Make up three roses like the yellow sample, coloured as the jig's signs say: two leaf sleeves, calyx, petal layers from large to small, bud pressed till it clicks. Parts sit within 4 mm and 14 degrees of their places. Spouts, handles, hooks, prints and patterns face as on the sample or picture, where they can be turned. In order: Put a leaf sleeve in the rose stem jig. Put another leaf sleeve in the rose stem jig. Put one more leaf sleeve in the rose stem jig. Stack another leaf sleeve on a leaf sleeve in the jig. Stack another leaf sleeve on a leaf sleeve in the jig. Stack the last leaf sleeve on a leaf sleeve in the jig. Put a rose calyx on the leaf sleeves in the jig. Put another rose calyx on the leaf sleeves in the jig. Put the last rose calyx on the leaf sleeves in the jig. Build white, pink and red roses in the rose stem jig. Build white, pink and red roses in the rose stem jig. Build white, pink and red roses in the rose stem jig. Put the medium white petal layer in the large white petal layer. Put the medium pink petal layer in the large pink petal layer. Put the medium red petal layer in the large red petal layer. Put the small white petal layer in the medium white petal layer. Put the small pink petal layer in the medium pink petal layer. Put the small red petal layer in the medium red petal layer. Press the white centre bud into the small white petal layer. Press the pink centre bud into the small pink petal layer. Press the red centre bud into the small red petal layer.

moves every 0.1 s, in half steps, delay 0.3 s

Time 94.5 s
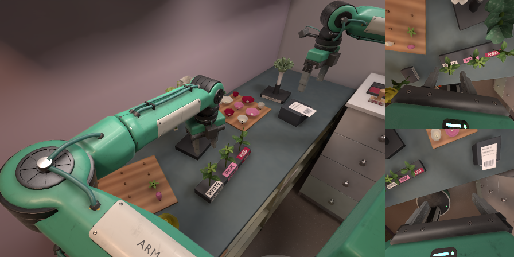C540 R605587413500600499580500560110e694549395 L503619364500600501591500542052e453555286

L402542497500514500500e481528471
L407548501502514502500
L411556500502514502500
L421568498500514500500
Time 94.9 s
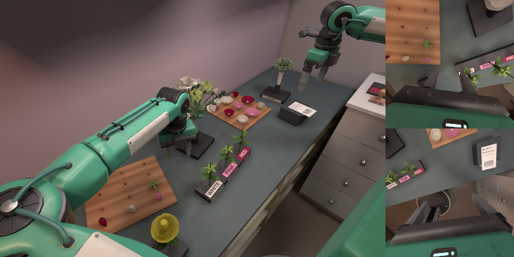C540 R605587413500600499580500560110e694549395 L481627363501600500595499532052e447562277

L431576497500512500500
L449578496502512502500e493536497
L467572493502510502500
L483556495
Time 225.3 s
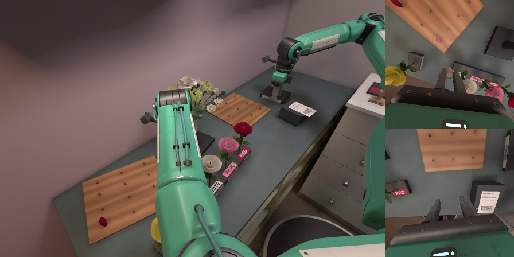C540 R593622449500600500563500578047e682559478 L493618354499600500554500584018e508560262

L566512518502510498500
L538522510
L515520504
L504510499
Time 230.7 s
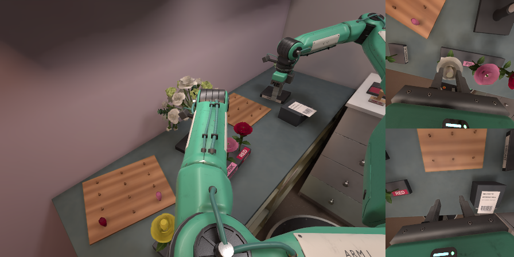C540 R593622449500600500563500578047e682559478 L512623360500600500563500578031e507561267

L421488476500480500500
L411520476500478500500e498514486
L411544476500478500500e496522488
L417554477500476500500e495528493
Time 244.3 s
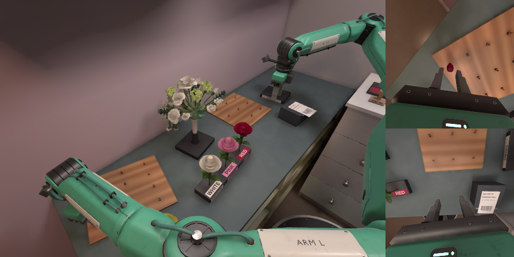C540 R593622449500600500563500578047e682559477 L424651324500600499520501598031e503585277

hold
L504498501
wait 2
L504500499
L502514498502500500500
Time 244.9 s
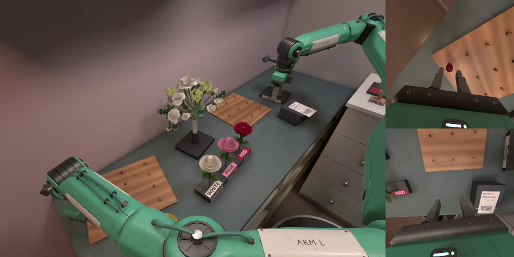C540 R593622449500600500563500578047e682559477 L424651324500600499520501598031e503584277

L502528498
L502534498
L502530500e501514518
L502516500
L502504500
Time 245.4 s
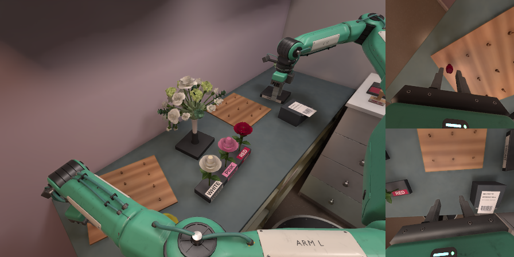C540 R593622449500600500563500578047e682559477 L424655324500600500520500598031e504587277

hold
L504498497500500500483
hold
hold
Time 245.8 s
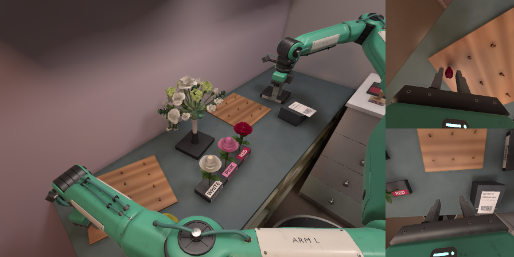C540 R593622449500600500563500578047e682559477 L424659324500600500520500598031e504588279

hold
hold
hold
L502488498
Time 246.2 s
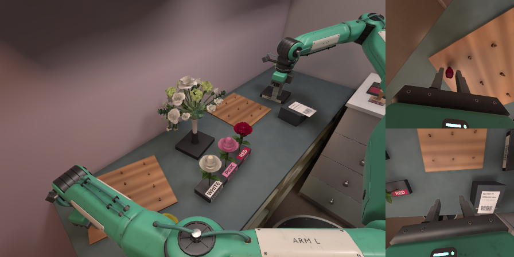C540 R593622449500600500563500578047e682559477 L424659324500600500520500598019e504588278

L502468498
L511446502
L524430510
L541424518500504500500
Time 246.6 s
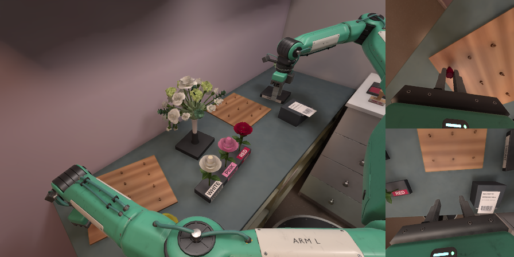C540 R593622449500600500563500578047e682559477 L424656324500600500520500598018e504587278

L559424525500506500500e505452465
L574430533500508500500
L583434535500510500500
L585442535500510498500
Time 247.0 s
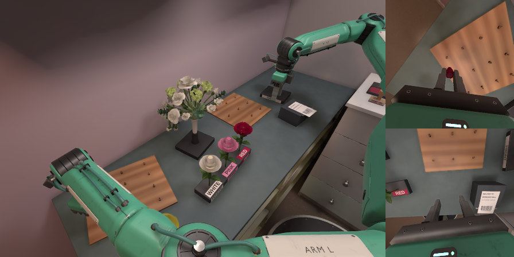C540 R593622449500600500563500578047e682559477 L431641328500600500522500598018e504577270

L589446535500510498500
L591450536502510498500e506472485
L593452538502510498500e507470491
L593456538500510498500
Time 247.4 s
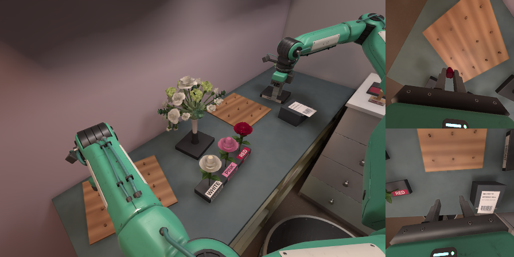C540 R593622449500600500563500578047e682559477 L449628336500600500529500596018e506570262

L593458540500510500500
L594460542500508500500
L594462542500508498500e503478516
L594464542500510498500e503472522
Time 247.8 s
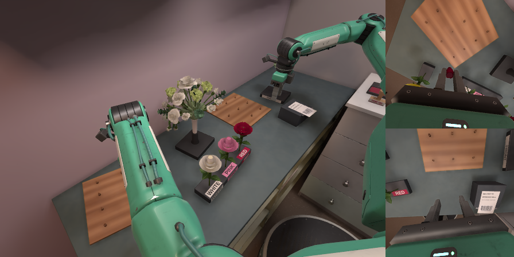C540 R593622449500600500563500578047e682559477 L468619345500600500536500593018e507564260

L594466544500510498500
L594470546500510498500
L592472546500510500500
L593474548502510500500
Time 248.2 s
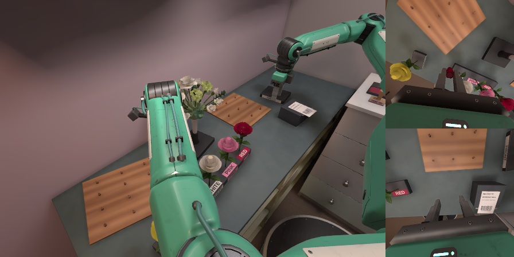C540 R593622449500600500563500578047e682559477 L488611354500600500542500591018e508559263

L593476550502510498500e504476550
L591478552500510498500e507472560
L590482557500508500500
L586486559500508500500
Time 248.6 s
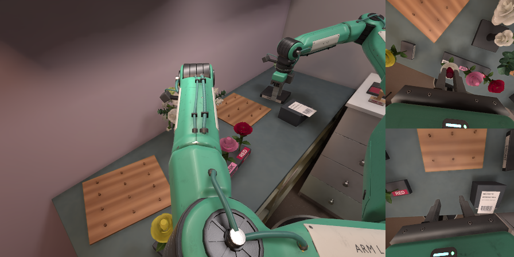C540 R593622449500600500563500578047e682559477 L507606365500600500549499587018e509554272

L587490561500510500500
L583496566502510500500e515486581
L580504568502510500500e519488584
L574514571500510498500e520500588
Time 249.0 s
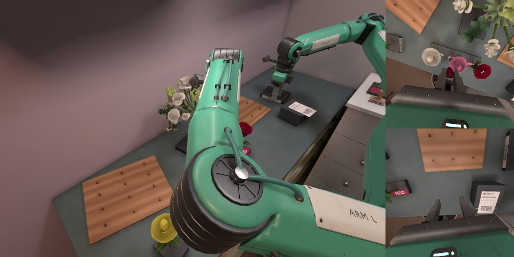C540 R593622449500600500563500578047e682559477 L526603379500600500555500584018e511550287

L568528574500510498500e523510594
L555542566502508500500
L540554550
L523554533502502500500
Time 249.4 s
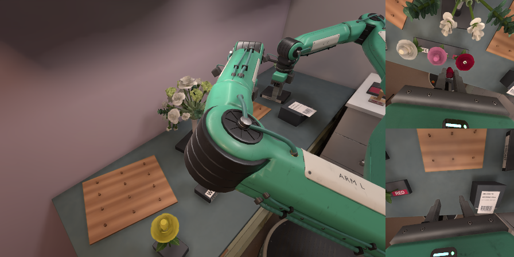C540 R594622450500600500563500578047e682559477 L542606395501600499561500580018e515549306

L510542515
L502526502
hold
L501500496
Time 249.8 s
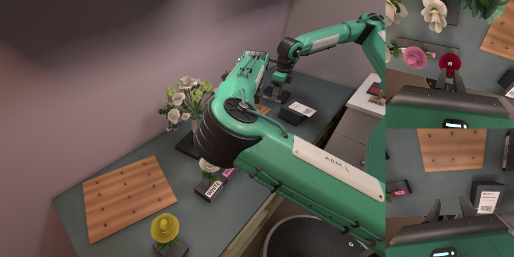C540 R593622450500600500563500578047e682559477 L548617403500600500562500578018e517554316

L502498498
hold
hold
hold
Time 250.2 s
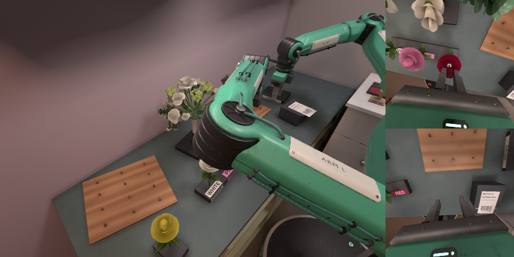C540 R594622449500600500563500578047e682559477 L548619403500600500562500578018e517555316

L497500494
hold
hold
hold
hold
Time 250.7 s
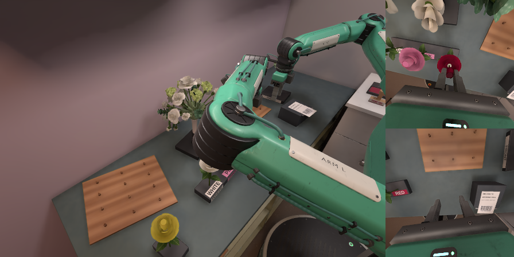C540 R594622450500600500563500578047e682559477 L547619403500600500562500578018e516555315

L502502498
L504506497
L502510498
L502510498
L500508498
L500508498
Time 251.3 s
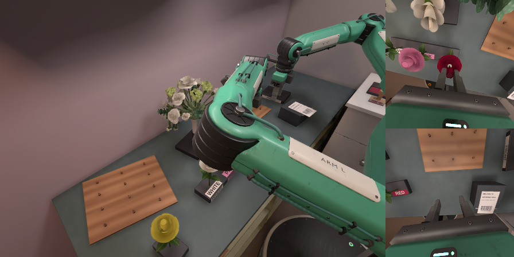C540 R594622450500600500563500578047e682559477 L548620403500600500563500578018e516556316

L502508498
L502510498
L502508498
L501510496500500500500
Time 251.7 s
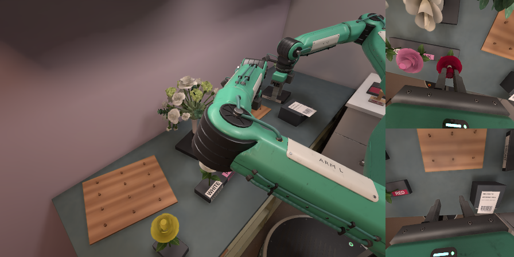C540 R594622449500600500563500578047e682559477 L547622403500600500562500578018e516557316

L504512497
L504516497e501504506
L504522497
L504526497
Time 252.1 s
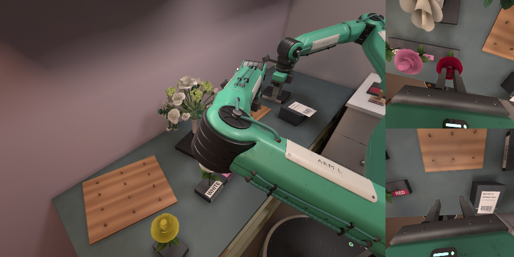C540 R594622449500600500563500578047e682559477 L547623403500600500563500578018e516558316

hold
L500500498
L502500498
hold
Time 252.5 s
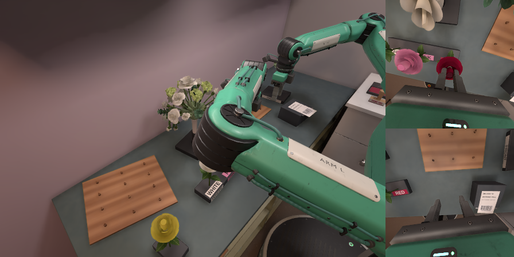C540 R594622449500600500563500578047e682559478 L547623403500600501562500578018e516557316

hold
hold
hold
L504496497
